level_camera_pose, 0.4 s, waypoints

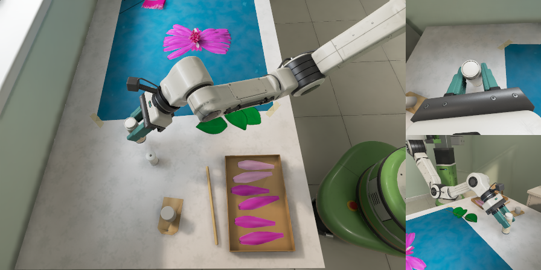R -215 562 321, -75 63 -21, -27 0 96, 36. Camera 651, -5 88 47, 100 5 0
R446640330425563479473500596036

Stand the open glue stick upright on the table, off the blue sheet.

R440645322425562478472500596030
